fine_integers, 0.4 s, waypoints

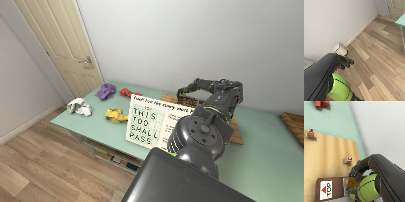R 185 -796 56, -1 1 -100, 89 -45 -1, 20, tips 15 29 124, 24 64 125, 7 63 126, -10 40 66, -21 39 60. L 525 267 374, 0 0 -100, -100 0 0, 96, tips 15 12 123, 21 -106 124, 4 -106 125, -13 -107 122, -28 -104 102. Base. Head -60 40. Camera 63 -76 615, 38 -66 -65, -87 -50 0
18486,-79573,5604,-26634,-16400,27,1976,1507,2871,12436,2379,6402,12531,659,6294,12591,-984,3998,6610,-2094,3870,5978,52490,26650,37416,22194,-22216,-21,9600,1509,1201,12308,2108,-10566,12424,399,-10619,12530,-1252,-10691,12154,-2812,-10436,10222,0,0,0,-10521,7014

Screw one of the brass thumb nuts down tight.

18885,-79520,5761,-29547,-10447,-124,298,1625,4175,12090,2267,5820,12374,605,5519,12264,-984,4048,6360,-2094,3920,5728,52482,26677,37412,22188,-22206,-13,9600,1509,1201,12308,2108,-10566,12424,399,-10619,12530,-1252,-10691,12154,-2812,-10436,10222,-2,2,-4,-10497,7004
